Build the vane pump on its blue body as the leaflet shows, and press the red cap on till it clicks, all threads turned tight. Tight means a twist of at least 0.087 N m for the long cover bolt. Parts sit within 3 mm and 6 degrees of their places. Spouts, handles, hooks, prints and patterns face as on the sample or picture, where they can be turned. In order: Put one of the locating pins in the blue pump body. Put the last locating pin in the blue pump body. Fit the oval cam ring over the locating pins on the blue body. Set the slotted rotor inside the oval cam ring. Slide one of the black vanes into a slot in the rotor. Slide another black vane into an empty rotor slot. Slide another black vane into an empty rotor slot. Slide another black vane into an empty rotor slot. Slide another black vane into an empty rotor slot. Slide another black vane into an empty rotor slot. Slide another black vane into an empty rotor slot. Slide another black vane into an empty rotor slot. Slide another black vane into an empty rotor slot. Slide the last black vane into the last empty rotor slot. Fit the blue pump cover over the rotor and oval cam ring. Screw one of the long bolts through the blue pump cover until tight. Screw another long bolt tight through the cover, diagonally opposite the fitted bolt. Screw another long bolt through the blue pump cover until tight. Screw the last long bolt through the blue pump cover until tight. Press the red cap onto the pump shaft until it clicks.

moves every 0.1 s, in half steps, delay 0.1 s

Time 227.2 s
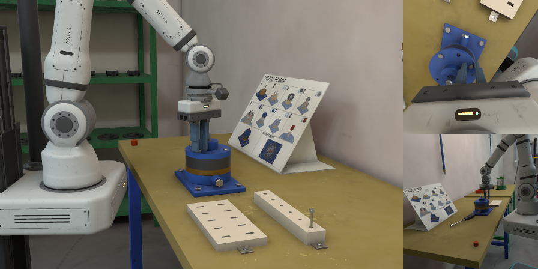C512 R499569518501600500429501429018e428449512

hold
R500500500500502500482
hold
hold
hold
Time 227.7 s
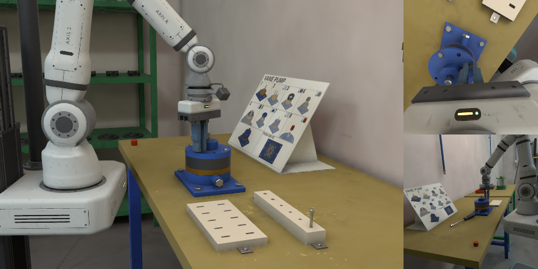C512 R499569518501600500431501428010e428449512

R500500500500504500500
R500500500500526500500
R500500500500556500500
R500500500500584500500
R500500500500602500500
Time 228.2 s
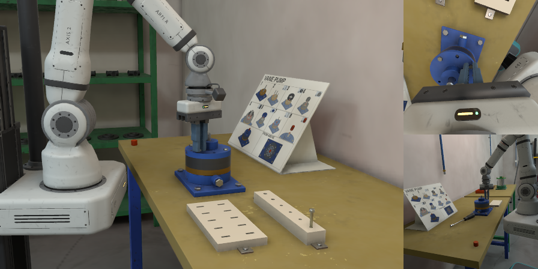C512 R499569518501600500421501438009e428449512

R500498500500610500500
R502498501500612500500
R502498501500612500500
R502498501500612500500
R502498501500612500500
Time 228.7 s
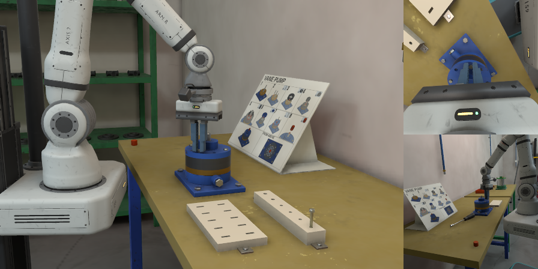C512 R498569518501600500408501539009e428449512

R502498501500612500500
R502498501500612500500
R503498500500612500500
R503498500500610500500
R503498500500612500500
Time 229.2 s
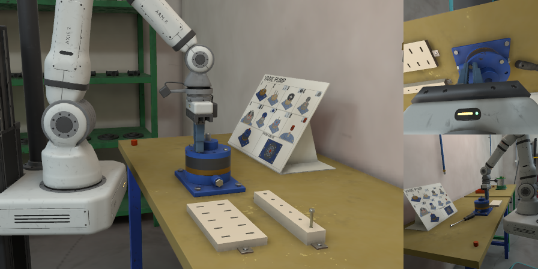C512 R498569518501600500487500599009e428449512

R503498500500612500500
R503498500500612500500
R503498500498612499500
R503498500498612499500
R501498498500612500500
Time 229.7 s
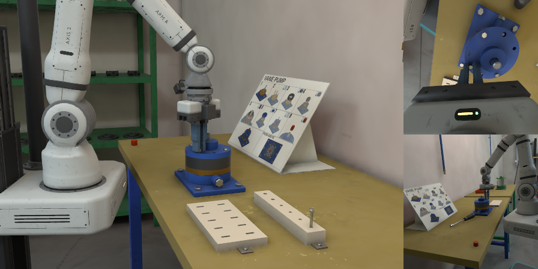C512 R498569519501600500572499570009e428449513

R501498498501612498500
R501498498500612500500
R501498498500612500500
R501498498498612499500
R501498498498612499500
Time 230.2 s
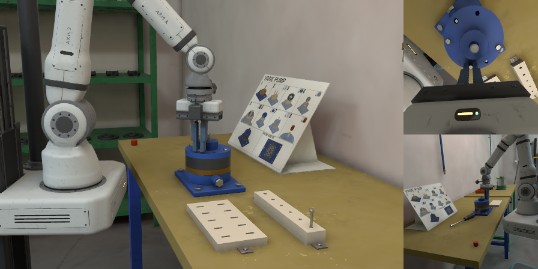C512 R499569519501600500596500473009e428449512

R500498497500612500500
R500498497500604500500
R498498499500566500500
hold
hold
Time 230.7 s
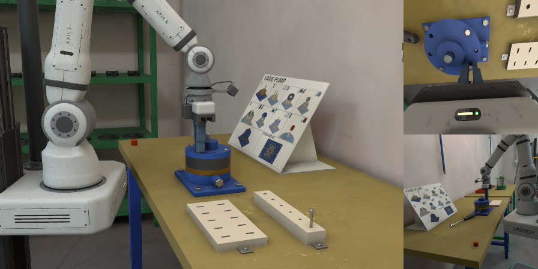C512 R499569518501600500529500404009e428449512

R498498499500500500500
hold
R498498499500500500510
R498498499500500500509
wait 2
R500500500500494500500
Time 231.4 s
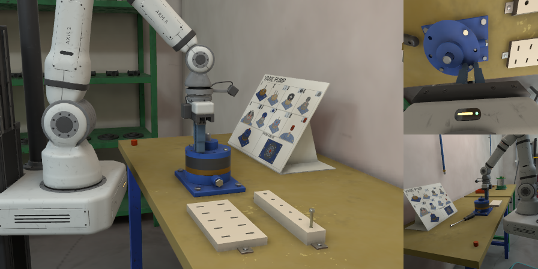C512 R499569518501600500527500404018e428449512

R500502500500472500500
R500500500500444500500
R500500500500416500500
R500500500500398500500
R500500500500390500500
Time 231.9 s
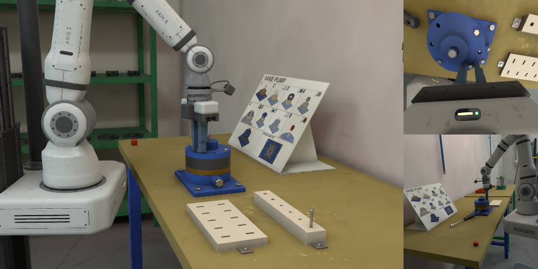C512 R499569518501600500561500421018e428449512

R500500500500388500500
R500500500500388500500
R500500500500388500500
R500498500500388500500
R500498500500388500500
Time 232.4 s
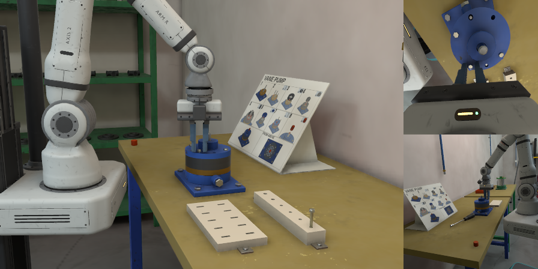C512 R499569518501600500599499512018e428449512

R500500500500388500500
R500500500500388500500
R500500500500388500500
R500500500500388500500
R500500500500388500500
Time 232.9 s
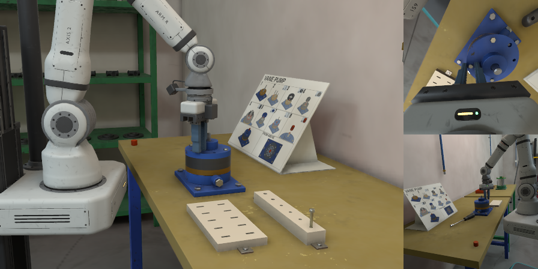C512 R499569518501600500540499592018e428449512

R500500500500388500500
R500498500500388500500
R500498500500388500500
R500500500500388500500
R500500500500388500500
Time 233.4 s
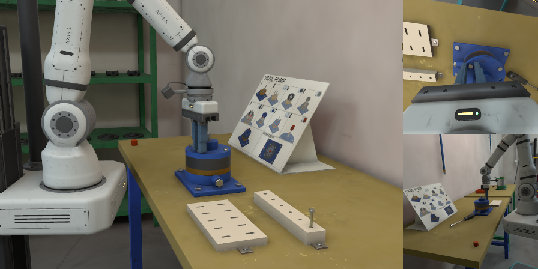C512 R499569518501600500441500581018e428449512

R500500500500388500500
R500500500500388500500
R500500500500388500500
R500500500500390500500
R500500500500390500500
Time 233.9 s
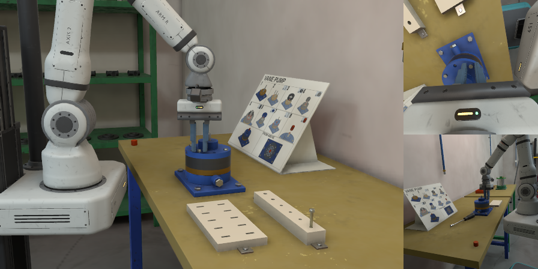C512 R499569518501600500401501490018e428449513

R500500500500396500500
R500498500501434498500
R500498500501476498500
R498500499500496500500
hold
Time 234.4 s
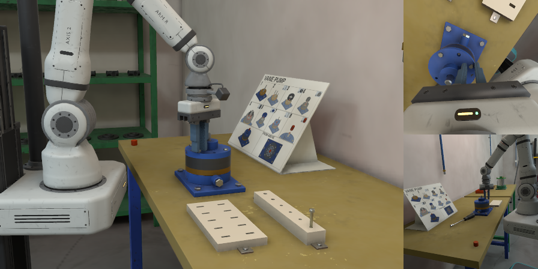C512 R499569518501600500431501428018e428449512

R500500500
hold
R500500500500500500482
hold
hold
hold
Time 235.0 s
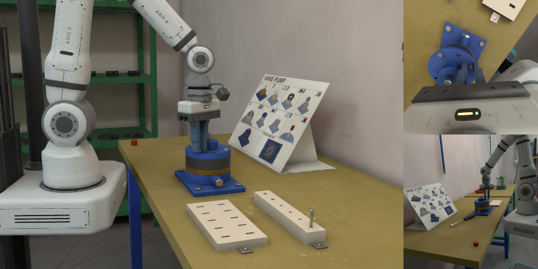C512 R499569518501600500431501428012e428449512

hold
hold
R500500500500516500500
R500500500500542500500
R500500500500570500500
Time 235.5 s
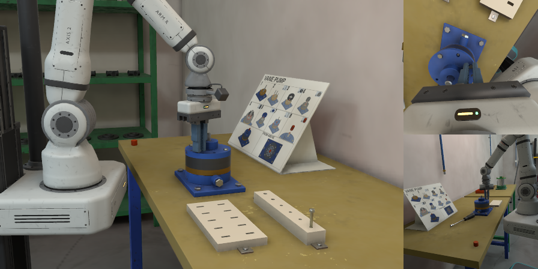C512 R499569518501600500425501434009e428449512

R500500500500594500500
R500498500500606500500
R500498500500610500500
R500498500500612500500
R502498501500612500500
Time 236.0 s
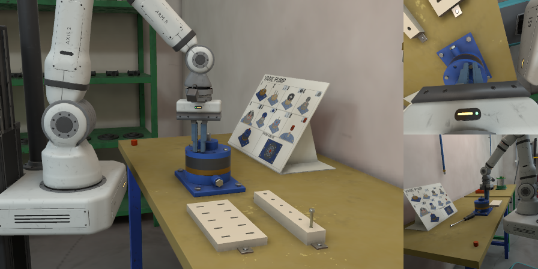C512 R498569518501600500402501519009e428449512

R502498501500612500500
R502498501500612500500
R502498501500612500500
R502498501500612500500
R503498500500612500500
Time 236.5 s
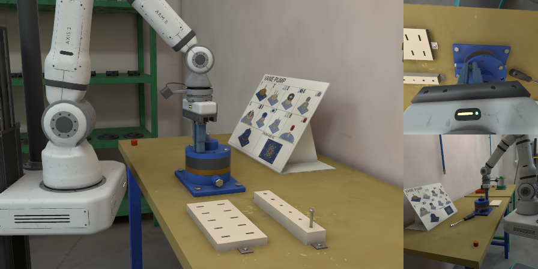C512 R498569518501600500466500594009e428449512

R503498500500612500500
R503498500500612500500
R503498500500612500500
R501498498500612500500
R501498498500612500500
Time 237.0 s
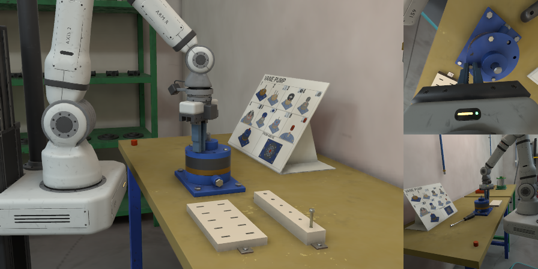C512 R498569518501600500564499577009e428449513

R501498498498612499500
R501498498498612499500
R501498498500612500500
R501498498500612500500
R501498498500612500500
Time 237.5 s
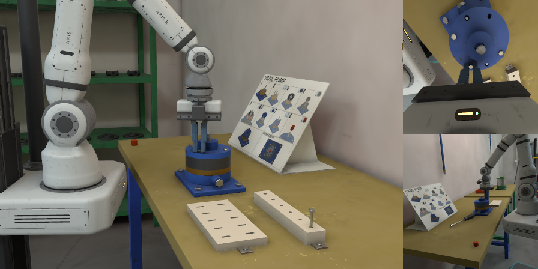C512 R499569519501600500599499484009e428449513

R501498498500612500500
R501498498498612499500
R501498498498612499500
R500498500500586500500
R500498500500542500500
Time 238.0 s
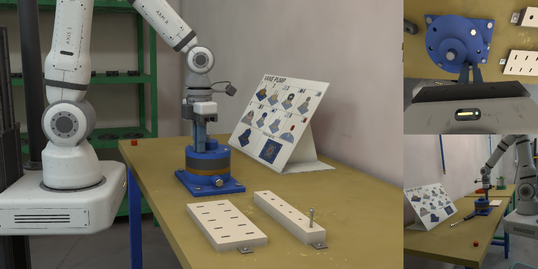C512 R499569518501600500538500407009e428449513

R500498500500512500500
hold
hold
R500498500500500500510
R500498500500500500509
hold
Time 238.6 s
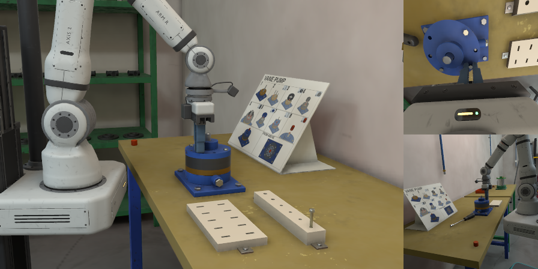C512 R499569518501600500528500404009e428449513

hold
R500500500500484500500
R500500500500458500500
R500500500500430500500
R498500499500406500500
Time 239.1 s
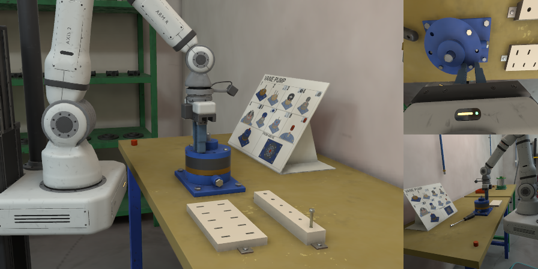C512 R499569518501600500541500409018e428449513

R498500499500394500500
R500500500500390500500
R500500500500388500500
R500500500500388500500
R500500500500388500500
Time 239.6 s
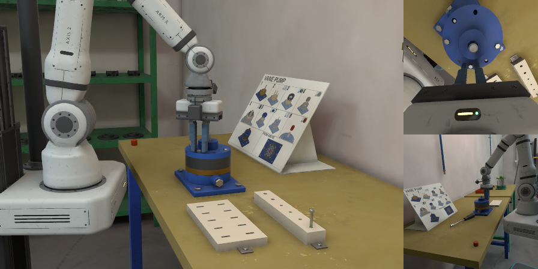C512 R499569518501600500598499481018e428449513

R500500500500388500500
R500500500500388500500
R500500500500388500500
R500500500500388500500
R500500500500388500500
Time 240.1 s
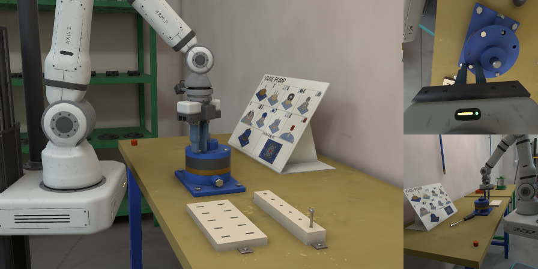C512 R499569518501600500566499575018e428449512

R500500500500388500500
R500498500500388500500
R500498500500388500500
R500500500500388500500
R500500500498388499500
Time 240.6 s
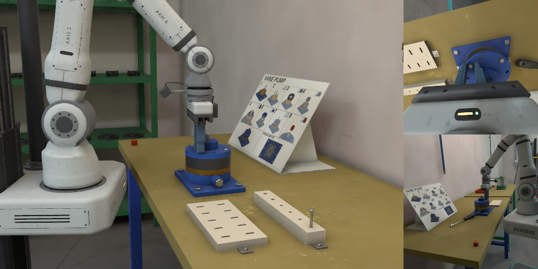C512 R499569518501600501469500595018e428449512

R500500500498388499500
R500500500500388500500
R500500500500388500500
R500500500500388500500
R500500500500388500500
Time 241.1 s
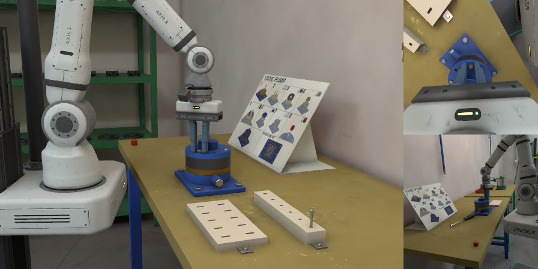C512 R499569518501600500402501521018e428449512

R500500500500388500500
R500500500498388499500
R500498500498412499500
R500498500500458500500
hold
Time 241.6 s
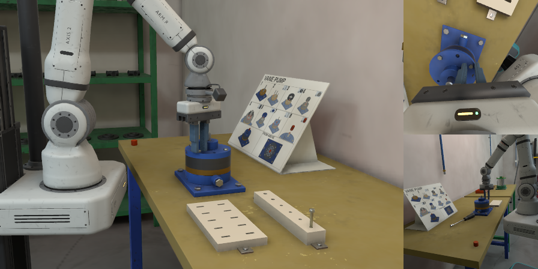C512 R499569518501600500427501431018e428449513

R500500500500500500500
hold
R500500500500500500482
hold
hold
hold
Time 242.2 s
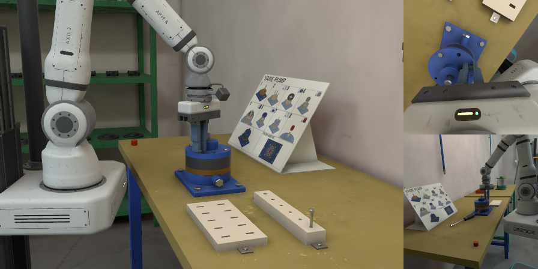C512 R499569518501600500431501428010e428449513

hold
hold
R500500500500514500500
R500500500500542500500
R500500500500570500500
R500500500500594500500
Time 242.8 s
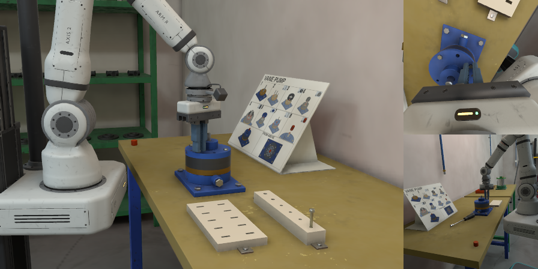C512 R499569518501600500421501438009e428449513

R500500500500606500500
R500500500500612500500
R500500500500612500500
R500500500500612500500
R500500500500612500500
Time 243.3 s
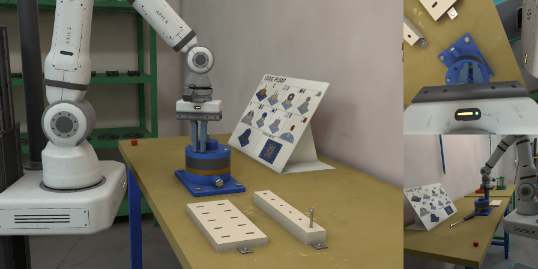C512 R498569518501600500404501529009e428449513

R502500501500612500500
R502500501500612500500
R502500501500612500500
R502500501500612500500
R503500500500612500500
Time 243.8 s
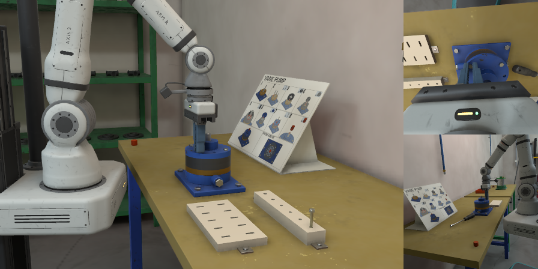C512 R498569518501600500476500597009e429449513

R501500498500612500500
R501498498500612500500
R501498498498612499500
R501498498498612499500
R501498498500612500500
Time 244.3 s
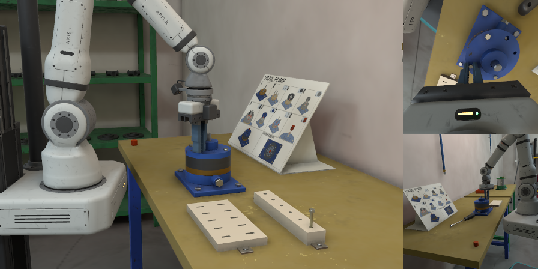C512 R498569518501600500572499570009e429449513

R501498498500612500500
R501498498498612499500
R501498498498612499500
R501498498500612500500
R501498498500612500500
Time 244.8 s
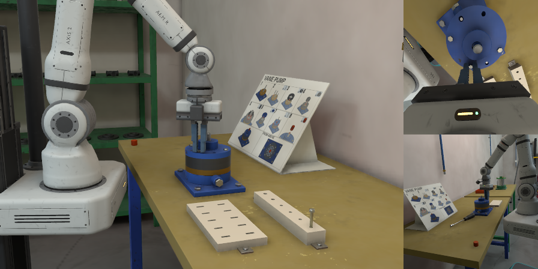C512 R499569518501600500596499473009e429449513

R501498498498612499500
R501498498498612499500
R500498500500586500500
R500498500500542500500
hold
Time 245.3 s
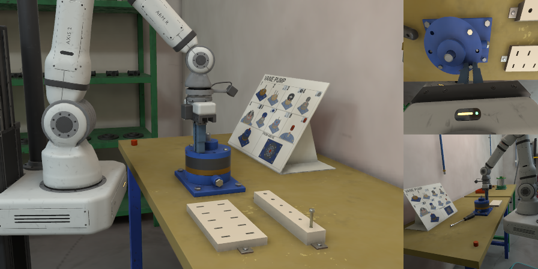C512 R499569518501600500533500405009e429449513

hold
R500498500500500500510
R500498500500500500509
R500500500
hold
